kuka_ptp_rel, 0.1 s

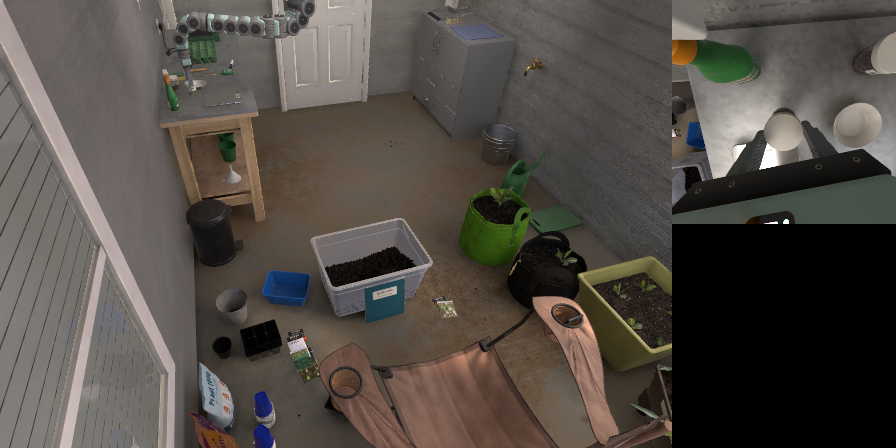R joints -25 32 16 1 -3 -33 163, 791 13 991, 0 0 -100, 16 -99 0, 60. Torso joints 291. Base. Camera 601 2565 2032, -19 -72 -66, -97 26 0

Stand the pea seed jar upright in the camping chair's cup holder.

PTP_REL {A1 -0.25, A2 0.30, A3 -0.12, A4 0.34, A5 -0.40, A6 -0.76, A7 -2.83}
GRIP(50.3)
